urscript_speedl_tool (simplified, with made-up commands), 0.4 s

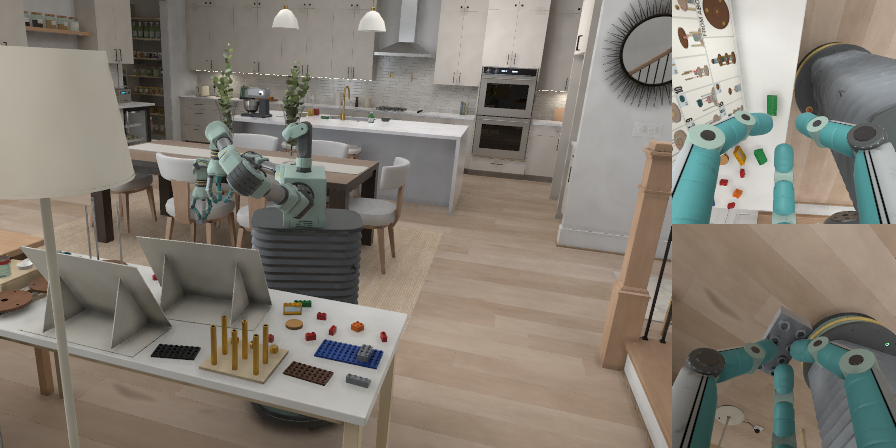R -620 736 2440, 0 100 0, 99 0 -14, 15, tips 0 -16 145, 13 7 145, -13 7 145. L -403 490 1848, 0 100 0, -32 0 95, 24, tips 0 20 146, 17 -10 147, -18 -10 146. Base. Camera 833, 1 29 96, 100 -5 0

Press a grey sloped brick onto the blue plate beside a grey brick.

right: speedl(in_tool([0.002, 0.000, 0.000, 0.00, 0.00, 0.00]), a=5)
right: rq_move(254)
right: set_thumb([0.000, 0.000, 0.000])
right: set_index([0.000, 0.000, 0.000])
right: set_middle([0.000, 0.000, 0.000])
left: speedl(in_tool([-0.001, 0.001, 0.000, 0.00, 0.00, 0.00]), a=5)
left: rq_move(212)
left: set_thumb([0.000, 0.000, 0.000])
left: set_index([0.000, 0.000, 0.000])
left: set_middle([0.000, 0.000, 0.000])
set_base([0.029, -0.032, -0.260])
